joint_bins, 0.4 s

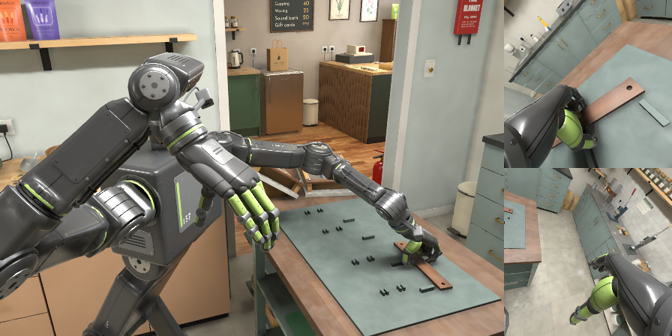R joints 141 69 -88 115 -79 101 -133, 361 -299 396, 0 1 -100, 100 0 0, 96, tips 15 -12 123, 21 106 124, 4 106 125, -13 107 122, -28 104 102. L joints 78 39 -90 73 46 -71 81, 636 300 9, -1 0 -100, -81 -58 0, 19, tips 17 -23 107, 17 -69 108, 6 -44 69, -9 -41 61, -21 -40 55. Torso joints 455. Base. Camera 596 -753 687, -38 85 -36, 92 40 -3

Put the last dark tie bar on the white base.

128 128 128 128 128 128 128 255 128 128 128 128 128 128 128 128 128 128 128 128 128 128 128 148 133 132 139 141 109 119 11 128 128 128 128 129 127 128 128 125 128 128 126 128 128 126 128 128 128 128
